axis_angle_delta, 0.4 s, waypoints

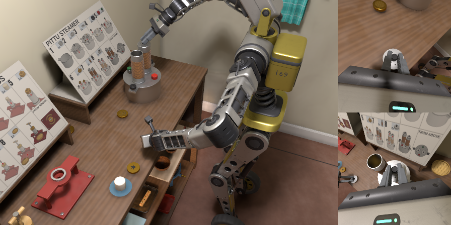R 550 28 275, 57 49 -65, 65 -76 1, 16. L 365 355 30, 49 -57 -66, -76 -65 0, 16. Base. Camera -80 1208 1051, 29 -68 -68, -92 -40 1

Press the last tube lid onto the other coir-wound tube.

right position: 0.0 0.0 -1.2; rotation: -0.82 0.56 0.08 0.2; gripper: 0.0
left position: 0.0 0.0 0.0; rotation: 0.08 0.91 -0.41 0.1; gripper: 0.0
